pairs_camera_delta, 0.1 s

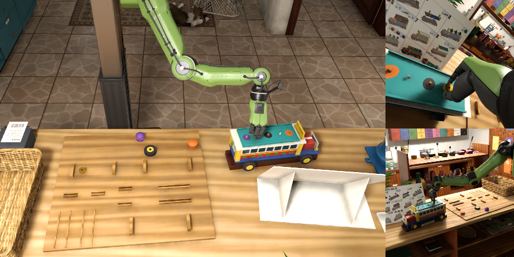R 250 17 1405, -5 66 75, -6 74 -66, 11, tips 15 29 125, 15 67 126, 6 44 74, -10 40 66. Base. Camera 1172, 4 -70 -72

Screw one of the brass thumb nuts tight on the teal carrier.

position x=+0 y=+0 z=+0 rotation rx=-0.1 ry=+0.0 rz=+0.0 grip=-11 thumb thumb_x=+1 thumb_y=+9 thumb_z=-3 index index_x=+1 index_y=-11 index_z=-3 middle middle_x=+0 middle_y=+0 middle_z=-3 ring ring_x=+0 ring_y=+0 ring_z=-3 | base forward=+0 left=+0 turn_left=+0.0
